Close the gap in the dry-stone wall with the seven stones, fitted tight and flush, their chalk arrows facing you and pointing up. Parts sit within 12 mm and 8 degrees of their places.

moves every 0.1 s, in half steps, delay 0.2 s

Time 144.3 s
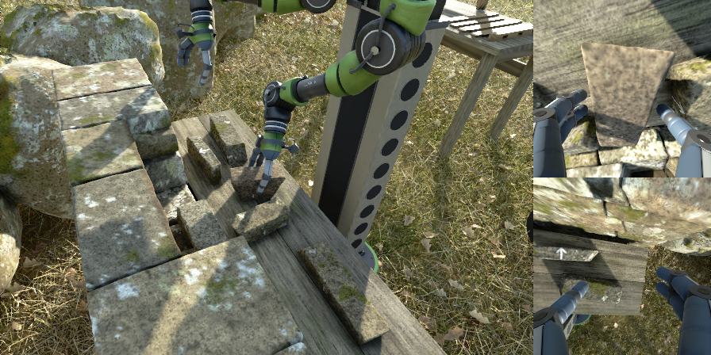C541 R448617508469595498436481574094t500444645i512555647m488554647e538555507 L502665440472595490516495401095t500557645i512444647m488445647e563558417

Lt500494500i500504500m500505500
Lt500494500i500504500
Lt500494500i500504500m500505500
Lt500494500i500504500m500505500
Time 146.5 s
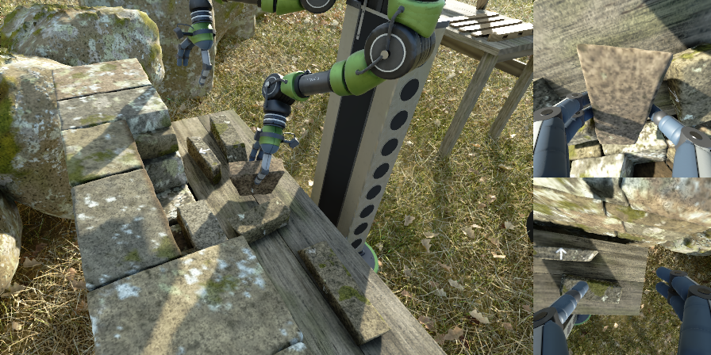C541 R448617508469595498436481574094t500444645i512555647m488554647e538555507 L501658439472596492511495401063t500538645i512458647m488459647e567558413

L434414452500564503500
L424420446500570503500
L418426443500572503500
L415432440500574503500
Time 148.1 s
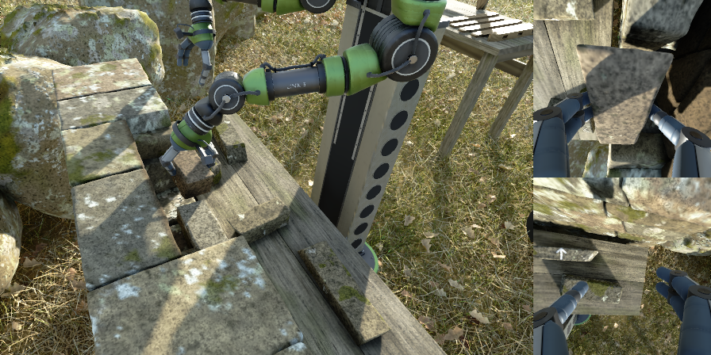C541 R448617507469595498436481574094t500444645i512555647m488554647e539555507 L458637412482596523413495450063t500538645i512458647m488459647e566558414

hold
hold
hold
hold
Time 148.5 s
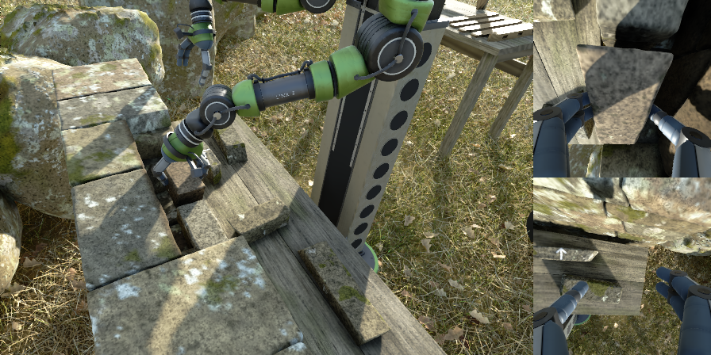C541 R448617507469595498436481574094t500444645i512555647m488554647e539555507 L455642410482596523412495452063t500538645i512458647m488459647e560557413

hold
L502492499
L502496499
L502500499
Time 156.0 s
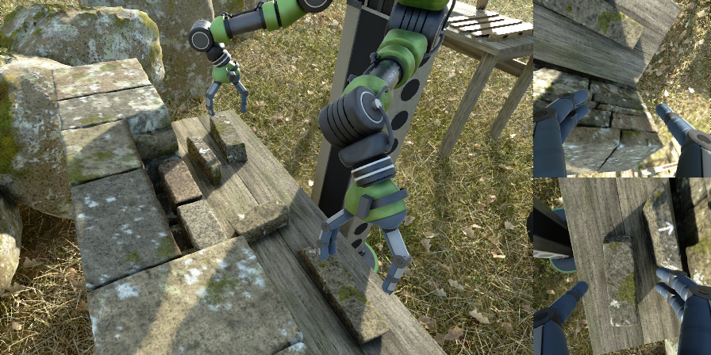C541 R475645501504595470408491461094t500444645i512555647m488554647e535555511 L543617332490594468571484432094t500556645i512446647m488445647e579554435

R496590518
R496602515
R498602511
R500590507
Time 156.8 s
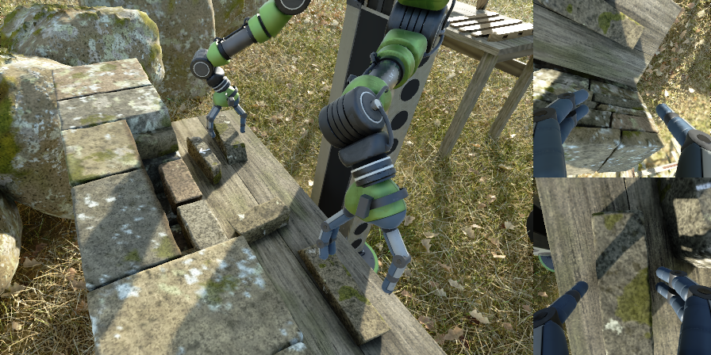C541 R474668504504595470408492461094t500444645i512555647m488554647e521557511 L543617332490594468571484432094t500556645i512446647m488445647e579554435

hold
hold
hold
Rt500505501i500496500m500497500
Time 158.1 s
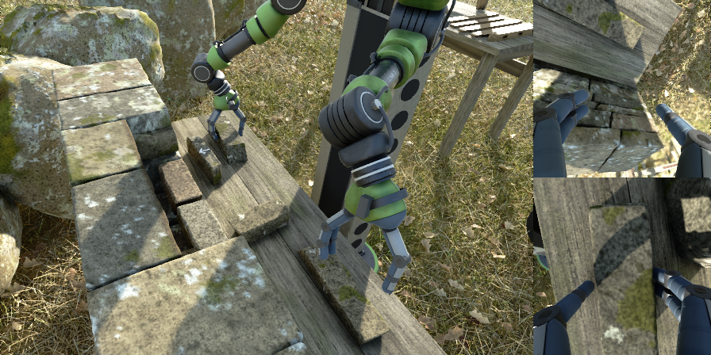C541 R474672504504595470408492461076t500453646i512546647m488547647e518558511 L543617332490594468571484432094t500556645i512446647m488445647e579554435

Rt500505500i500501500m500500499
Rt500505500m500501500
Rt500505500
Rt500501500i500499500m500499500
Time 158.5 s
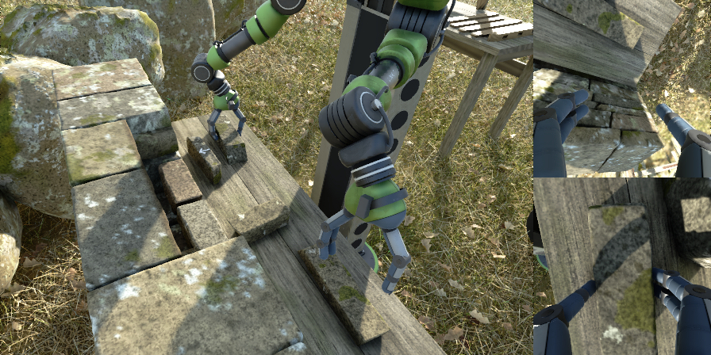C541 R474672504504595470408492461068t500459646i512545647m488544646e518558511 L543617332490594468571484432094t500556645i512446647m488445647e579554435

Rt500511498i500490499m500490499
Rt500522495i500481498m500480498
R500498500t500530491i500475496m500475496
R500494500
R500488500t500530491i500474496m500474496
R500482500
R499474498
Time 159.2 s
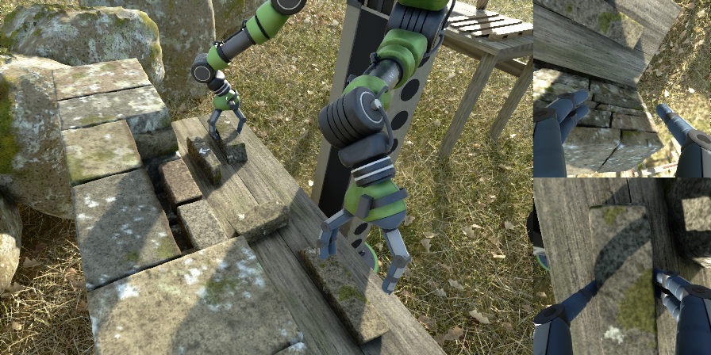C541 R474672504504595470408492461063t500463645i512543646m488543646e518558511 L543617332490594468571484432094t500556645i512446647m488445647e579554435

R500458493500502500500
R499440488
R501426474500504500500
R500402463500504500500
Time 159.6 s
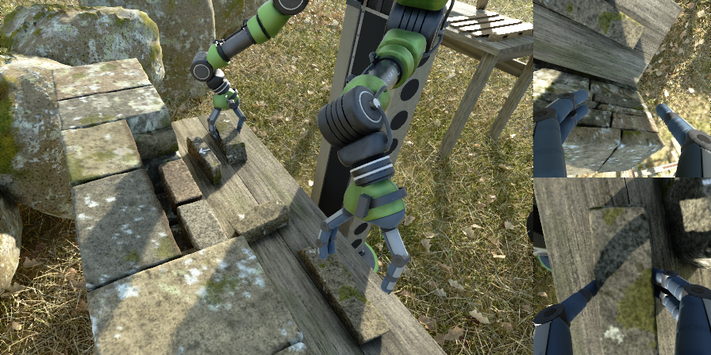C541 R474669503504595470408492461063t500463645i512543647m488542647e520558511 L542617332491594468571484432094t500556645i512446647m488445647e579554435

R498394442498506501500
R495390425498508501500
R496396405498510501500
R496398387497510502500
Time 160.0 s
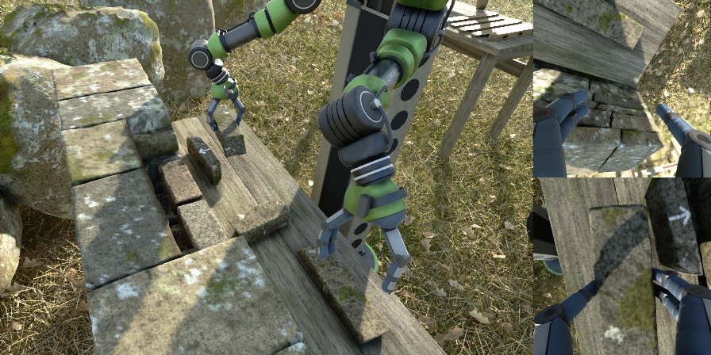C541 R474657497503596471407492463062t500463645i512543647m488542647e528557512 L543617332491594468571484432094t500556645i512446647m488445647e579554435

R495404376497510502500
R495410366496510501500
R496414360496510501500
R494418357496510501500
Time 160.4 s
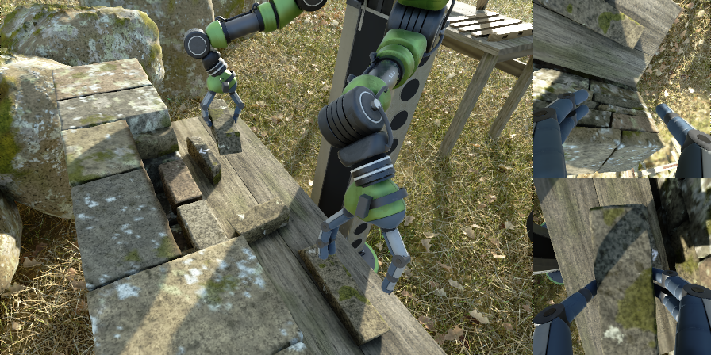C541 R473644481501596471406491468062t500463645i512543647m488542647e532556516 L542617332491594468571484432094t500556645i512446647m488445647e579554435

R494418354496508501500
R493420353496508501500
R493420353
R490418352497506502500
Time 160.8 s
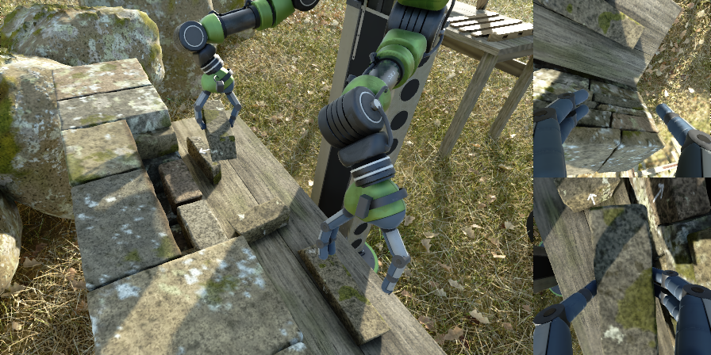C541 R472634462500595470404491473062t500463645i512543647m488542647e526557518 L542617332491594468571484432094t500556645i512446647m488445647e579554435

R487418352498504504500
R484422350499500506500
R477432351497492507500
R472448358497484507500
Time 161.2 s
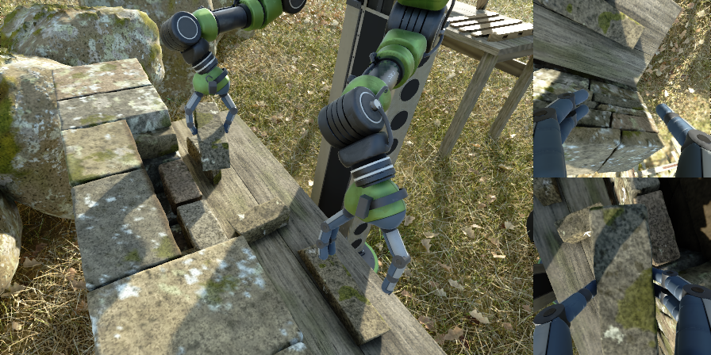C541 R470623437498595470404490476062t500463645i512543647m488542647e516558512 L542617332491594468571484432094t500556645i512446647m488445647e579554435

R462476382498474504500
R456504411497468500500
R453528445499468496500
R454538469500472493500
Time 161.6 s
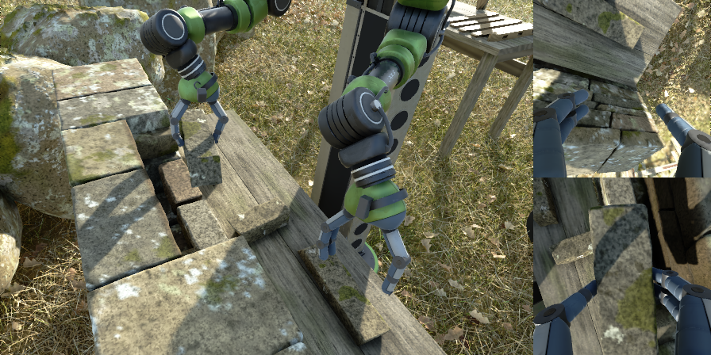C541 R466618418497595470406488469062t500463645i512543647m488542647e504556498 L543617332491594468571484432094t500556645i512446647m488445647e579554435

R458540486500480493500
R464534494
R472526498499492498500
R479518498
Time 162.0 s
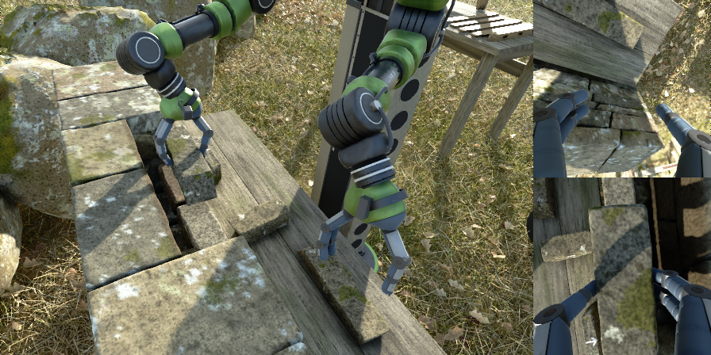C541 R459625410505595471411491455062t500463645i512543647m488542647e494552485 L542617332491594468571484432094t500556645i512446647m488445647e579554435

R487506499
hold
R497490502
hold
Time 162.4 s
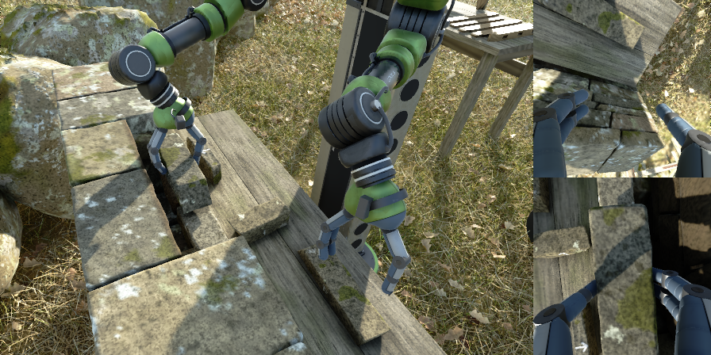C541 R455630409507595471413492452062t500463645i512543647m488542647e489549481 L542617332491594468571484432094t500556645i512446647m488445647e579554435

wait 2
R501490504
R501494504
R502498506
R502500506
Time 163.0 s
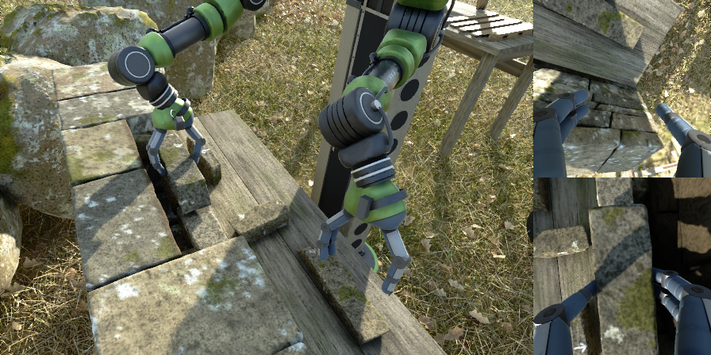C541 R455631409507595471413492452062t500463645i512543647m488542647e489548480 L543617332491594468571484432094t500556645i512446647m488445647e579554435

R500502507
R501502509
R498500511
R498496514
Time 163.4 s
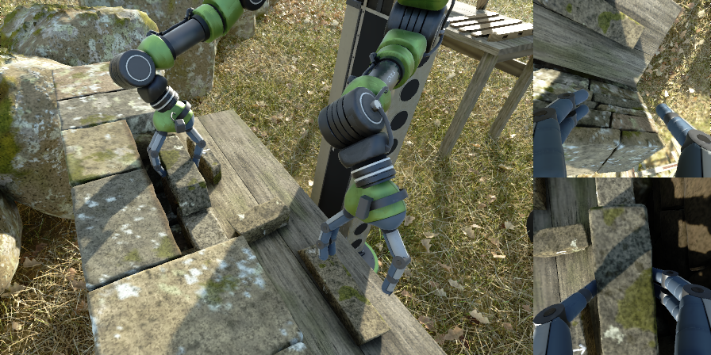C541 R455632410507595471413492452062t500463645i512543647m488542647e489548480 L543617332491594468571484432094t500556645i512446647m488445647e579554435

R494492516
R496492515
R497494512
R499496508
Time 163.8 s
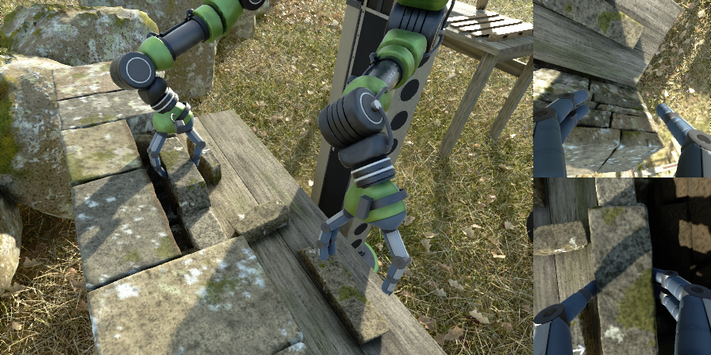C541 R454634411507595470413492452062t500463645i512543647m488542647e488548480 L543617332490594468571484432094t500556645i512446647m488445647e579554435

hold
hold
hold
R502490503t500526493i500479497m500478497
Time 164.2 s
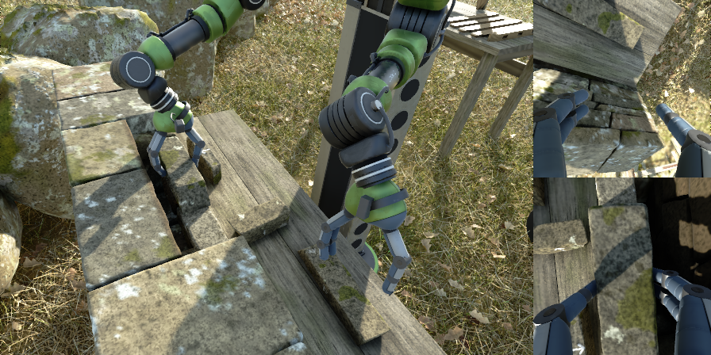C541 R454634412507595470413491452062t500463645i512543647m488542647e488548481 L543617332490594468571484432094t500556645i512446647m488445647e579554435

R506498501t500511498i500491499m500491499
R506496501t500499500i500501500m500501500
Rt500498500i500502500m500502500
Rt500498500i500503500m500503500
Rt500497500i500504500m500504500
Rt500487500i500510500m500510500
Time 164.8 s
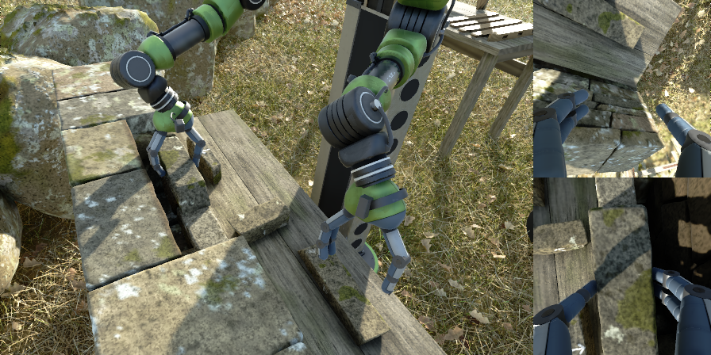C541 R454634411507595470413491452067t500460645i512545647m488545647e488548481 L543617332490594468571484432094t500556645i512446647m488445647e579554435

Rt500485500i500511500m500511500
Ri500507499m500506499
Ri500501499
Rt500498500i500499500m500499500
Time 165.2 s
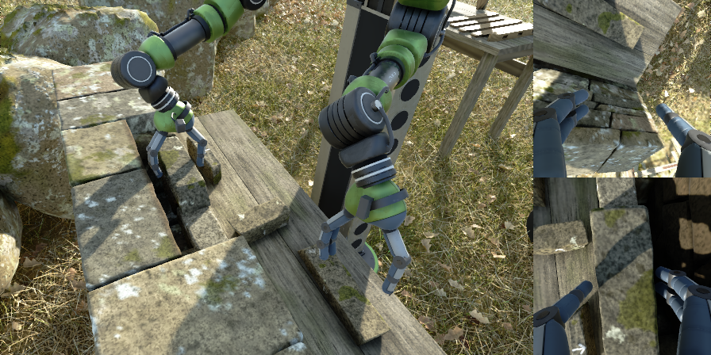C541 R455634411507595470413491452090t500448645i512555647m488555647e488549481 L543617332490594468571484432094t500556645i512446647m488445647e579554435

R502498503
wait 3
R502478503 L486508515503498500500
R502456503498500501500 L469518529506496501500
R503434505497502507500 L449530549508496501500
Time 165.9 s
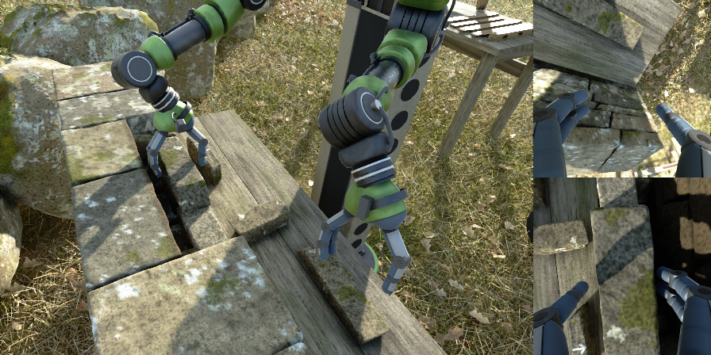C541 R455634412507595470413491452093t500444645i512555647m488554647e489549481 L543617332490594468571484432094t500556645i512446647m488445647e579554435

R504424509493502515500 L437540567508496504500
R512430531494500529500 L432548590507498507500
R517442559495494541500 L434552614507502510500
R523466597500484549500 L439552632508506511500
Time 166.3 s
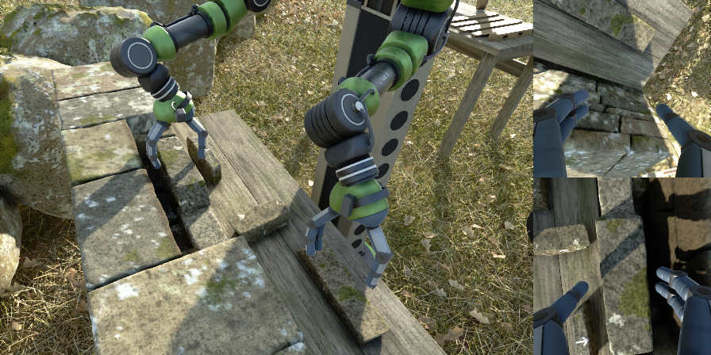C541 R455628412505595470413490453093t500444645i512555647m488554647e492551485 L538620336491595471572486432094t500556645i512446647m488445647e581555433

R525486627506474547500 L447552643509510513500
R524502650513464542500 L456550649510514515500
R523510660517458534500 L462548650512516513500
R523510666521454527500 L466546649511518512500
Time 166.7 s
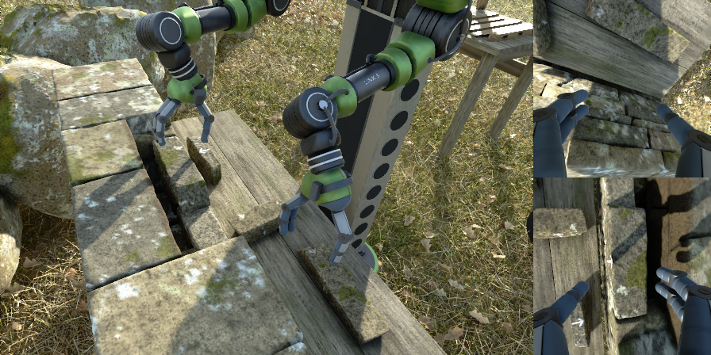C541 R457620423485593468420469448093t500444645i512555647m488554647e505556499 L526629355485596475572493431094t500556645i512446647m488445647e589553430

R524508667523454523500 L469544645511518509500
R524500665527454517500 L472542640508516504500
R525492662529456516500 L476540635506516501500
R523486653529460513500 L477536627500512497500
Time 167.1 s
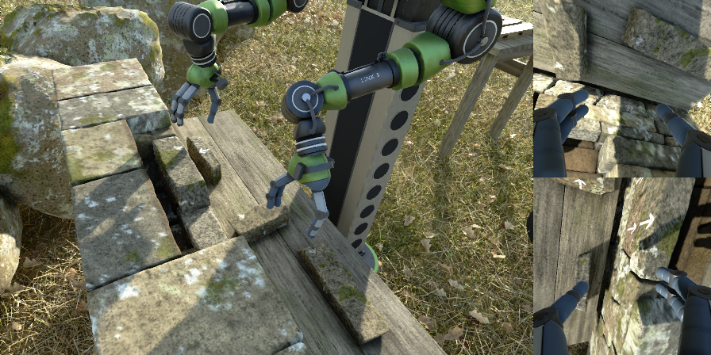C541 R460621448477593472440463429093t500444645i512555647m488554647e519557516 L520636377478596481566500425094t500556645i512446647m488445647e599552422

R522484641530464511500 L479532616497510495500
R520482624526468509500 L482526602493508493500
R517482606523472505500 L484522588490506493500
R516484587519478506500 L486516574490506493500
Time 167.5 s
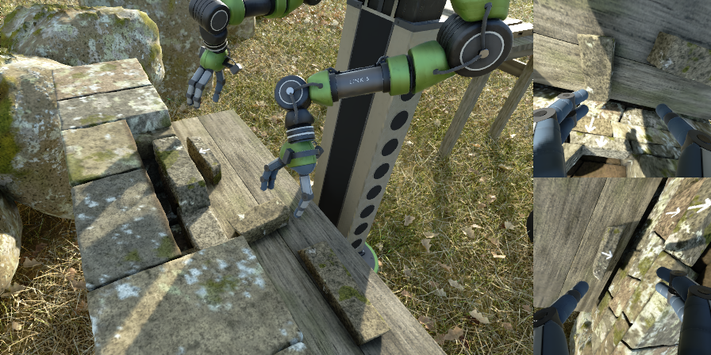C541 R463620471475595479460471413093t500444645i512555647m488554647e532555528 L516642397477596483561500421094t500556645i512446647m488445647e596553409

R513488570516482506500 L490512559490504493500
R511492546 L495508541
R506494525507494503500
L500502510499500498500
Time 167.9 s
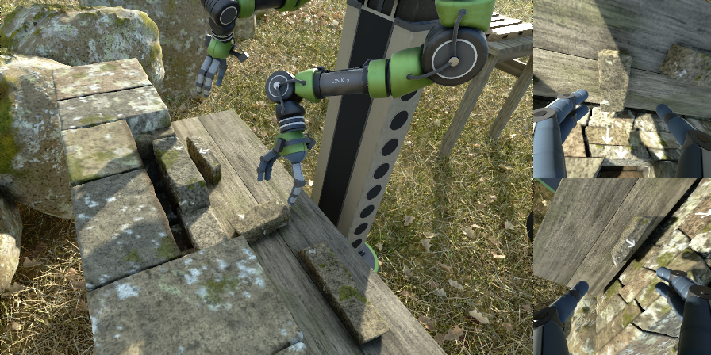C541 R466617486474596486473479406093t500444645i512555647m488554647e540552533 L514645409480595478558494419094t500556645i512446647m488445647e586555405

hold
hold
hold
hold
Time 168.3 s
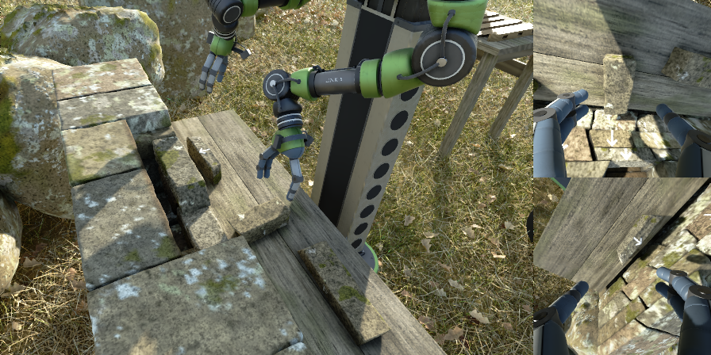C541 R466617490474596488476482405093t500444645i512555647m488554647e542551534 L514646412481595476558491419094t500556645i512446647m488445647e584556405

hold
R500500497
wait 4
L486518490
L472540481500502500500
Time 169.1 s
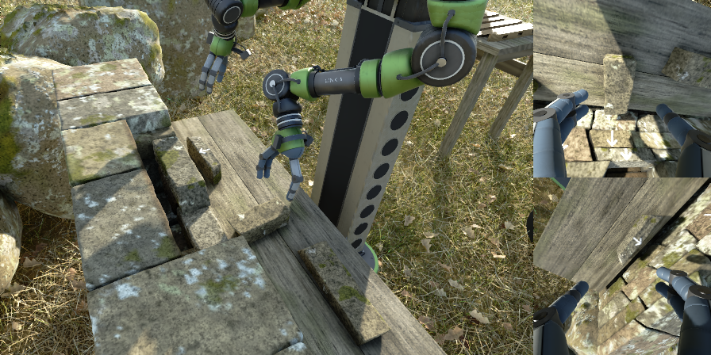C541 R466617489474596489476482405093t500444645i512555647m488554647e542551534 L514646412481595476558491419094t500556645i512446647m488445647e584556405

R500500500 L461568473
L460586472500504500500
L467598477
L477598482
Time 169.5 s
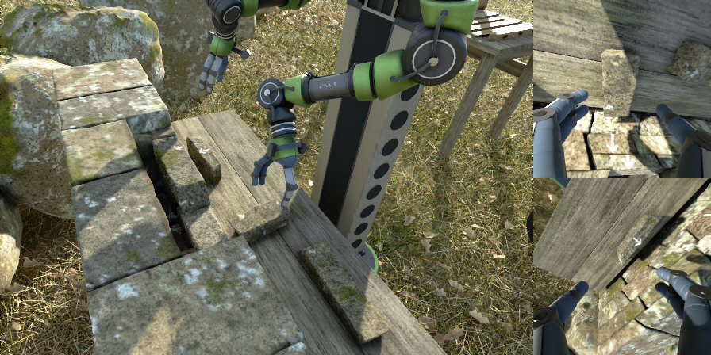C541 R466617489474596488476482405093t500444645i512555647m488554647e542551534 L510652409481595476557491419094t500556645i512446647m488445647e580556408

L487586489
L494570495
L499546498
hold
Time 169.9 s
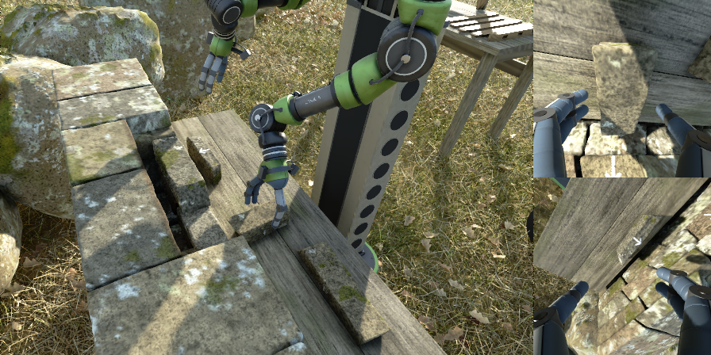C541 R466617489474596488476482405093t500444645i512555647m488554647e542551534 L506666406481595476556491418094t500556645i512446647m488445647e569558413

hold
hold
hold
hold
